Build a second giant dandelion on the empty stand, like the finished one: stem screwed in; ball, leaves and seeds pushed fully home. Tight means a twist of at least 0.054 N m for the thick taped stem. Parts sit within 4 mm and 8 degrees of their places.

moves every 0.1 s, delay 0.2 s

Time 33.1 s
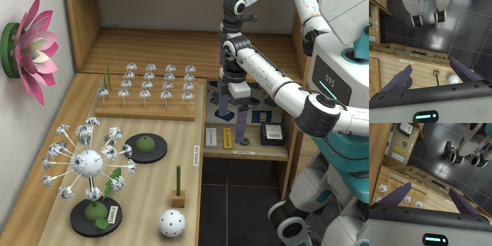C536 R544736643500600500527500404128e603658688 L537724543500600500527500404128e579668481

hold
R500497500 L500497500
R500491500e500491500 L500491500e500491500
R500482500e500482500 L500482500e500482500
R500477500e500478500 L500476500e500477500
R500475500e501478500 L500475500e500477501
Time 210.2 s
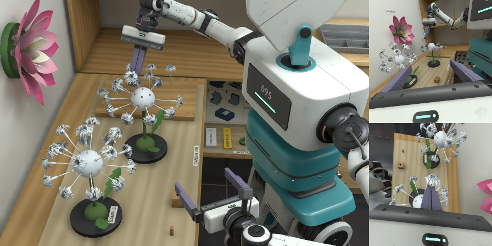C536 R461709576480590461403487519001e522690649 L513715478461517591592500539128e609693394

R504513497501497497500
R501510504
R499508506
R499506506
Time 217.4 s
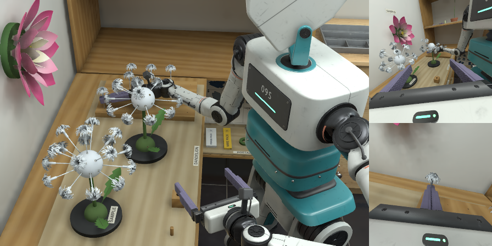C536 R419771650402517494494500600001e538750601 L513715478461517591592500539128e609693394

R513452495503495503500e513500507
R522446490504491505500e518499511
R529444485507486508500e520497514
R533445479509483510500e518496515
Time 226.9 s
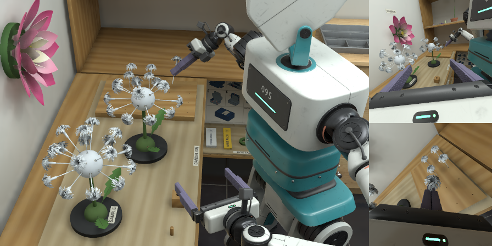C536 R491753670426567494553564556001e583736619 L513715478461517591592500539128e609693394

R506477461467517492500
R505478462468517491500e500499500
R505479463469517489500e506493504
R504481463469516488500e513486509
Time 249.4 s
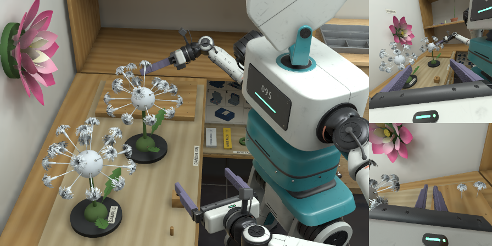C536 R460742653408535484500542591019e576741616 L513715477461517591592500539128e610693394

R488544548521506489500
R484541541519505490500e478499510
R477534527513503494500e473502506
R471526513506502497500
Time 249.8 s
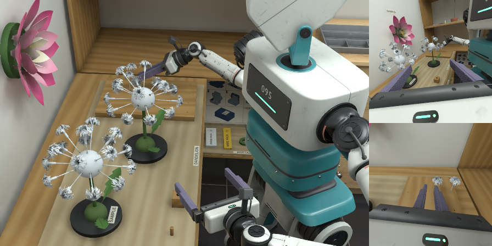C536 R455764677414551507513508599023e570739623 L513715478461517591592500539128e610693394

R474518505
R482511502
R491506501
hold
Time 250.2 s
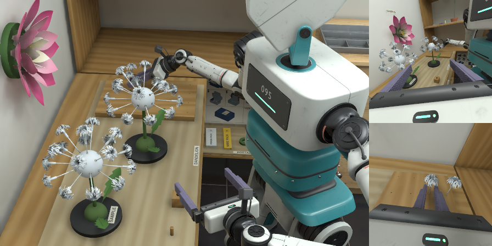C536 R444774683417553513516500599023e558739625 L513715478461517591592500539128e609693394

hold
hold
R500500499
R500500498500500500477
hold
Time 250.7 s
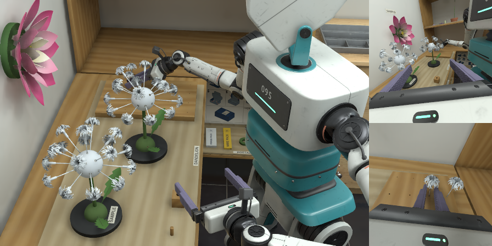C536 R443775683417553514516500599023e556739625 L513715478461517591592500539128e609693394

hold
hold
hold
hold
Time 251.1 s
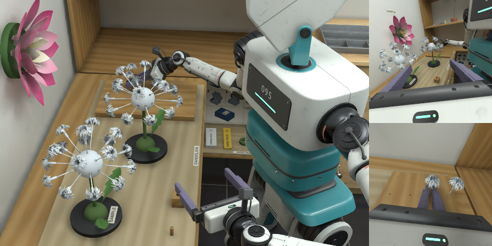C536 R443775683417553514516500599002e556739625 L513715478461517591592500539128e609693394

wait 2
R500493499
R500484499
R500472499
R500465496499498501500
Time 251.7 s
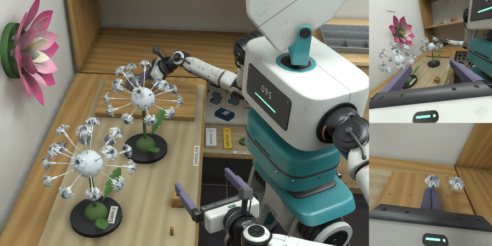C536 R443775683417554514516499599001e557739625 L513715478461517591592500539128e609693394

R500460483497494502500e505494507
R501457468495489503500e506494506
R501457456495484503500e506494506
R500459448495481504500
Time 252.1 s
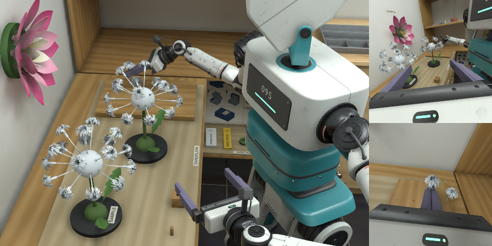C536 R443760680415553509512502599001e559737628 L513715478461517591592500539128e609693394

R500460446495479504500
R501460447496479503500
R502459448498479503500
R504458448499478503500
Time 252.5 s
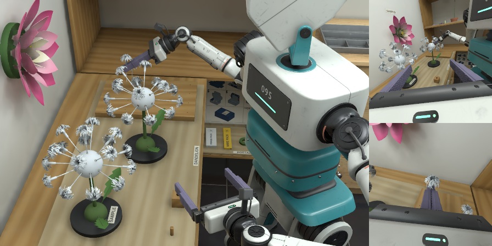C536 R443741658414548483485509599001e561734631 L513715478462517591592500539128e609693394

R507458448499478502500
R510459448500478501500
R514460449501477501500
R518462450502476502500
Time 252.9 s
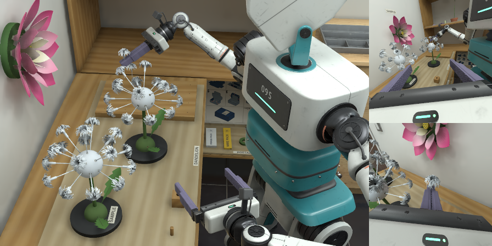C536 R445723636422545456455509589001e557729637 L513715478462517591592500539128e609693394

R523465450504475502500
R528468450505475501500
R533475452505475500500
R533485456506477500500
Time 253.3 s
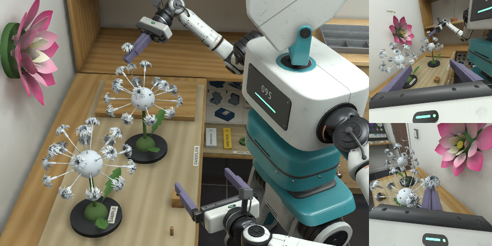C536 R453706613441546433427505568001e550721643 L513715478461517591592500539128e609693394

R522500466504483500500
R510512477502491500500
R503515488500496500500
R500513495
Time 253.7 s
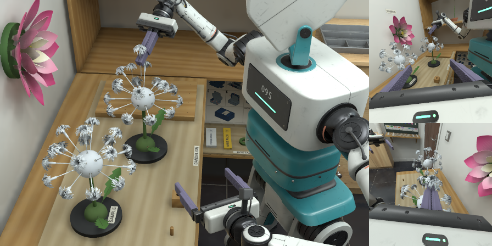C536 R465700594465552422409500541001e544716646 L513715477461517591592500539128e609693394

R499511499
R499509500
hold
hold
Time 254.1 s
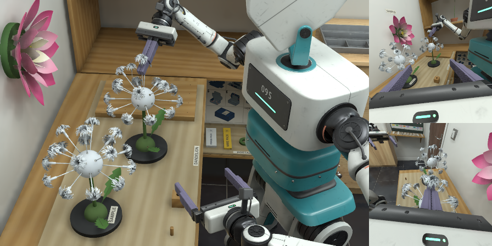C536 R466705591468552421407500538001e546719644 L513715478461517591592500539128e609693394

R500500500
hold
R500501500
R500504500
R500506500501500500500
R500507500
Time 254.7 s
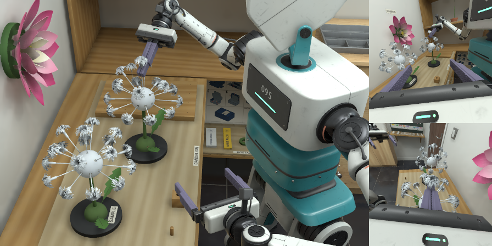C536 R466707591468552421408500538001e546719644 L513715478461517591592500539128e609693394

R500507499
R500507500
R500508502
R500510500
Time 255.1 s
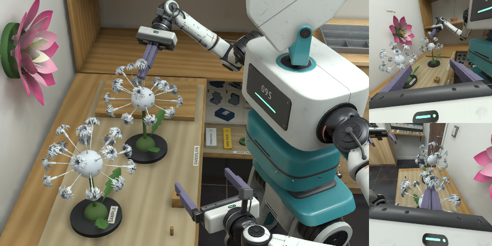C536 R466710591468553421408500538001e547720643 L513715478461517591592500539128e609693394

R500510499
R500506501
R500503502
R500501501
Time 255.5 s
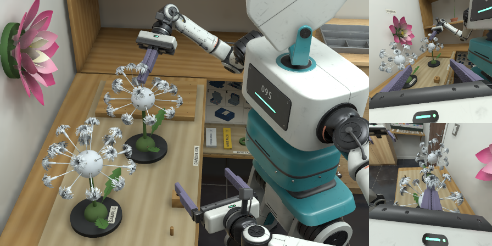C536 R466714591467552421408500538001e549722642 L513715478461517591592500539128e609693394

R500500500
hold
hold
R500500500500500500513
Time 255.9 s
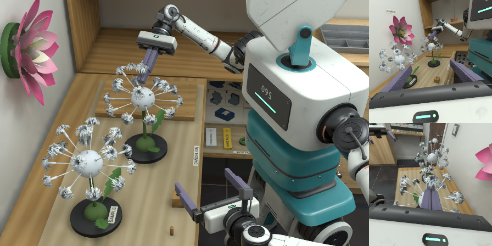C536 R466714591468552421408500538001e549722642 L513715478461517591592500539128e609693394

hold
hold
hold
hold
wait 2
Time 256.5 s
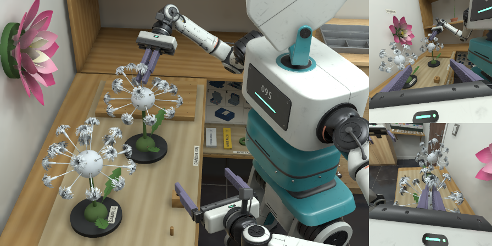C536 R466714591468552421408500538014e549722642 L513715478461517591592500539128e609693394

hold
R502495506
R505490514
R505485523500502500500
R500481531499504500500
R483481538498510498500
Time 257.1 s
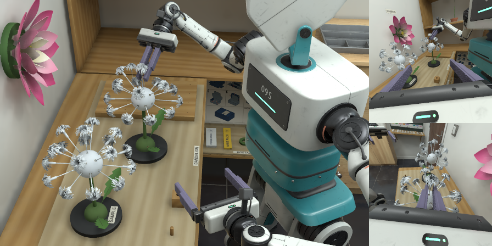C536 R466712593467553421408500538014e549721643 L513715477461517591592500539128e609693394

R466487542497517497503
R459502545497523496500
R461517549497525496500
R471529551498525496500
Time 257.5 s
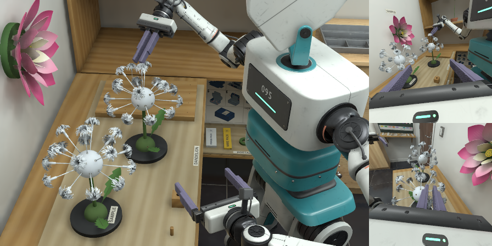C536 R463705607460552424412502548014e546717645 L513715478461517591592500539128e609693394

R481536552498524496500
R490540553499523496500
R497542552501521496503
R502544550502519496500
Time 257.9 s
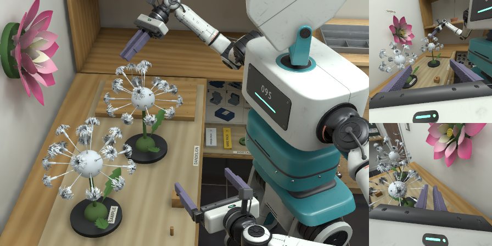C536 R448715632437552443438511578017e549719644 L513715478461517591592500539128e609693394

R506544549502518496500
R508544549502518496500
R510543549503517496500
R511543549504517496500
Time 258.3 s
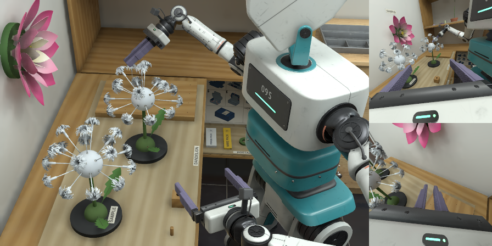C536 R448734654426557463464513592020e556724641 L513715478461517591592500539128e609693394

R512542550504517495504
R512540552505518495500
R509537553506518495500
R500534549506517494500
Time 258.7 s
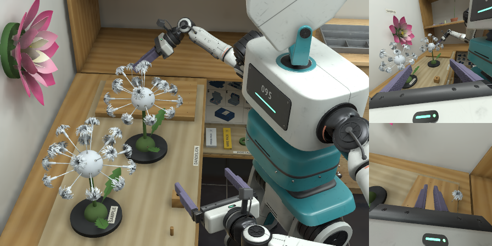C536 R453753676423563485490510599020e561727638 L513715477461517591592500539128e609693394

R489531541506515494500
R480527526504509497500
R476524512502503499500
R479518504
